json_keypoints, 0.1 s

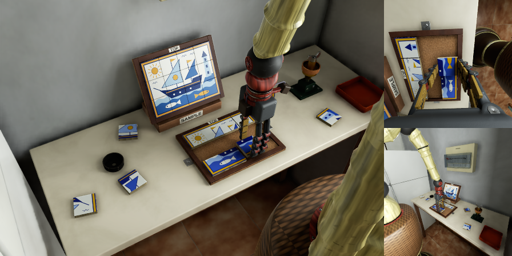R 439 -36 871, 1 0 -100, -100 -7 -1, 56. Camera -139 424 1663, 63 -30 -72, -43 -90 0
{"arm": {"points": [438.2, -36.0, 990.8, 476.7, -33.4, 871.1, 401.2, -38.6, 870.6]}}

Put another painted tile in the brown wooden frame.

{"arm": {"points": [438.4, -36.3, 984.5, 474.1, -33.9, 864.7, 404.3, -38.7, 864.3]}}
